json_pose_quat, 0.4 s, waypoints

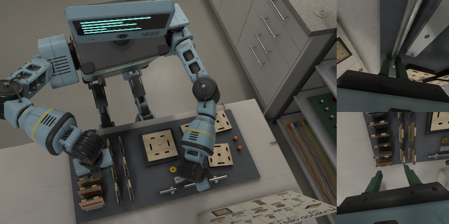R 577 -228 258, 1 -1 -100, 1 100 -1, 60. L 673 188 32, 6 51 -86, -99 13 0, 16. Base. Camera 984 -207 1250, -47 25 -84, 38 92 7
{"right": {"position": [0.577, -0.228, 0.258], "rotation": [0.004, 0.003, 1.000, -0.003], "gripper": 0.060}, "left": {"position": [0.673, 0.188, 0.032], "rotation": [0.197, -0.636, 0.725, 0.176], "gripper": 0.016}, "base": [0.000, 0.000, 0.000]}

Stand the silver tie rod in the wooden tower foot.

{"right": {"position": [0.578, -0.228, 0.259], "rotation": [0.004, 0.002, 1.000, -0.003]}, "left": {"position": [0.673, 0.187, 0.034], "rotation": [0.198, -0.637, 0.725, 0.172], "gripper": 0.000}}
